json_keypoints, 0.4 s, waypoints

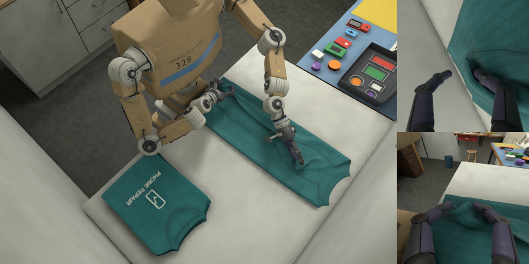R 203 86 33, -15 89 -42, 99 16 0, 39, tips 0 -29 145, 0 27 146. L 659 -32 53, 80 -29 -53, -39 42 -82, 43, tips 0 30 146, 0 -30 147. Base. Camera 746 -611 1163, -37 33 -87, 74 66 -6
{"right": {"points": [221.1, -21.4, 83.6, 174.1, 81.0, 32.7, 232.6, 90.7, 32.8], "thumb": [0.0, -28.6, 145.3], "index": [0.0, 27.3, 145.9]}, "left": {"points": [563.5, 2.9, 115.9, 646.9, -19.4, 26.8, 671.4, -45.5, 78.4], "thumb": [0.0, 29.9, 145.9], "index": [0.0, -29.5, 146.9]}, "base": [0.0, 0.0, 0.000]}

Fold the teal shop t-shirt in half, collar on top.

{"right": {"points": [222.1, -20.8, 92.3, 186.4, 82.5, 39.4, 222.9, 88.5, 39.5], "thumb": [0.0, -19.0, 144.5], "index": [0.0, 15.3, 144.6]}, "left": {"points": [561.2, -6.8, 119.8, 643.4, -31.0, 30.2, 668.8, -55.0, 81.5], "thumb": [0.0, 30.3, 146.3], "index": [0.0, -29.7, 147.0]}, "base": [0.2, 0.0, 0.000]}
